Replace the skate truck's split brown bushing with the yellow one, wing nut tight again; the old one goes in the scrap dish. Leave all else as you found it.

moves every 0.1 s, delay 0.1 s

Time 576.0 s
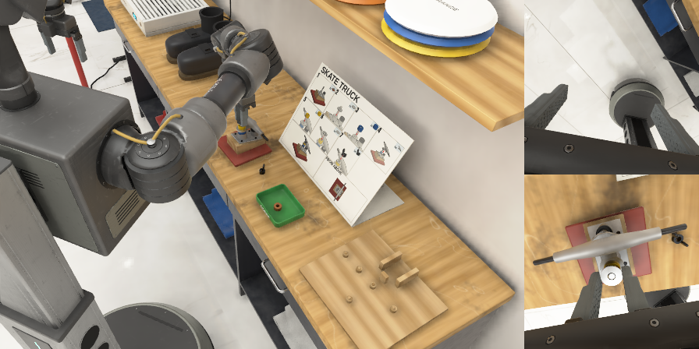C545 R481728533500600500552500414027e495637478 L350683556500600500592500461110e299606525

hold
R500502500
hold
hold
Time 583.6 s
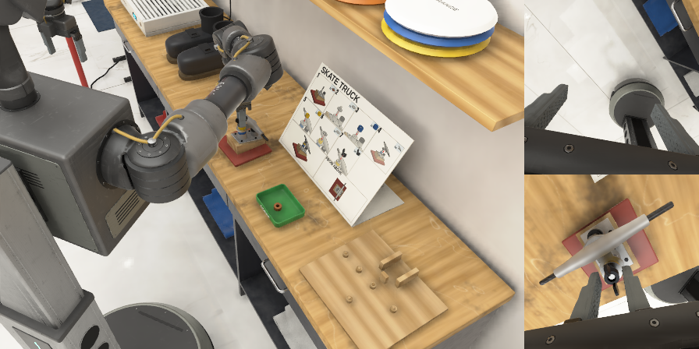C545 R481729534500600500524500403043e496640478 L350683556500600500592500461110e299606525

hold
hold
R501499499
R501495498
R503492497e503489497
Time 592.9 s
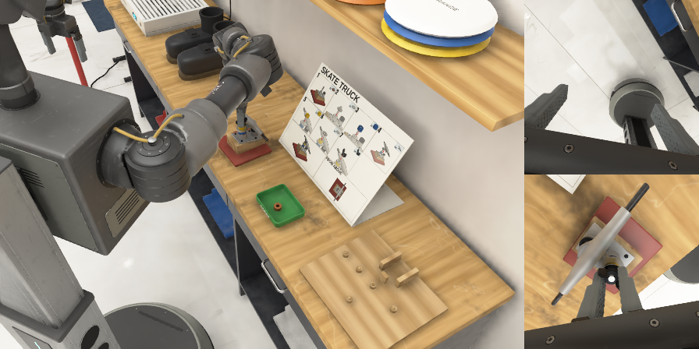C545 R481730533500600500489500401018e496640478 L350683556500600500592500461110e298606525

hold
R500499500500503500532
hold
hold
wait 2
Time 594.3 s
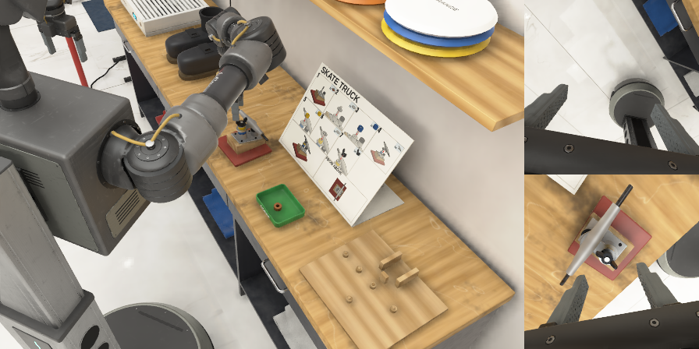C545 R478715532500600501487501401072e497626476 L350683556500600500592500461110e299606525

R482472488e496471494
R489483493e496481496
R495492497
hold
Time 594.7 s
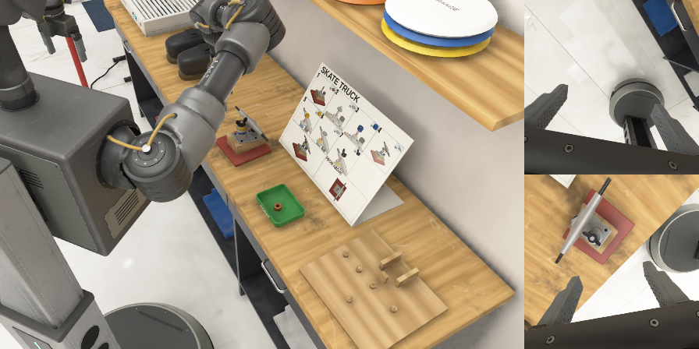C545 R471703527501600500487500401080e495614474 L350683556500600500592500461110e299606525

R500500500
hold
hold
hold
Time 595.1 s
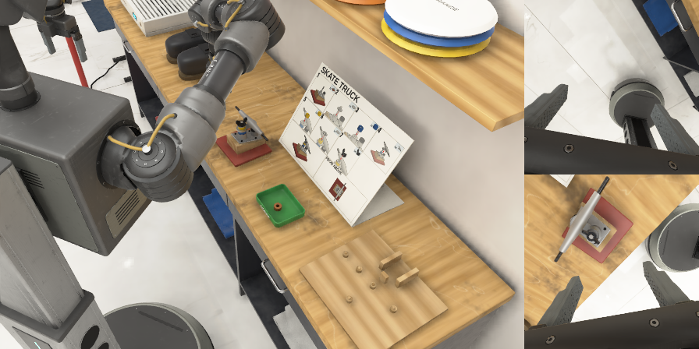C545 R470703527500600500487500401080e495614474 L350683556500600500592500461110e299606525

hold
hold
hold
hold
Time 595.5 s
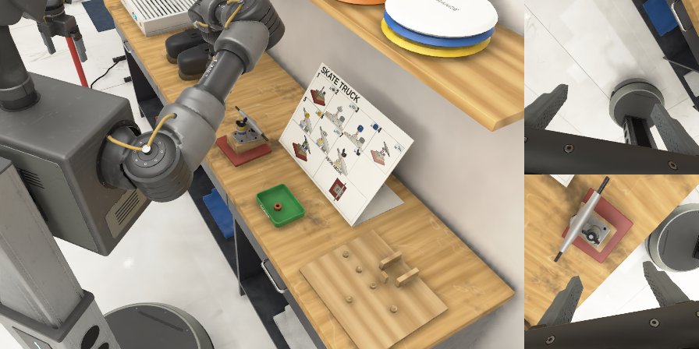C545 R470703527500600500487500401080e495614474 L350683556500600500592500461110e299606525

done
